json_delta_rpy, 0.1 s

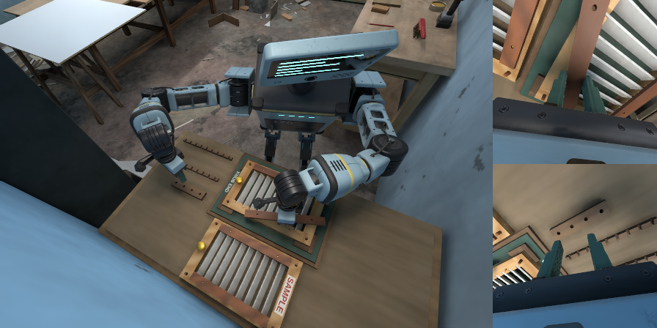R 480 -399 1007, 0 0 -100, -55 -84 0, 40. L 563 -12 964, 0 1 -100, -100 -3 0, 26. Base. Camera 832 -50 1675, -54 -14 -83, -17 98 -6

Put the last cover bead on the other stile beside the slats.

{"left": {"position": {"x": -0.5, "y": -16.9, "z": -5.7}, "rotation": {"roll": 0.1, "pitch": 0.2, "yaw": -5.2}, "grip": 0.01}}
